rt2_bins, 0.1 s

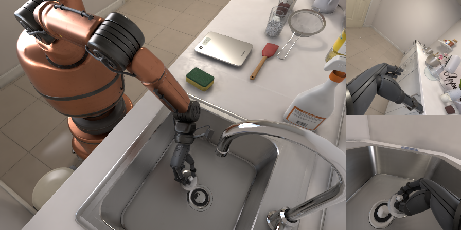R 362 -622 833, 31 -55 -77, -87 -49 0, 14, tips 12 27 104, 20 54 105, 5 53 104, -8 36 48. L 474 365 1104, 92 -38 -12, -33 -89 33, 81, tips 13 10 103, 18 -89 104, 3 -89 105, -11 -90 102. Camera 265 -844 1506, 12 58 -81, 97 -23 -2

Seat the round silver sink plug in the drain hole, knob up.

0 134 119 118 128 128 128 255 128 128 128 128 128 128 128 128 128 128 128 128 128 128 128 128 128 128 0 128 128 128 128 128 128 128 128 128 128 128 128
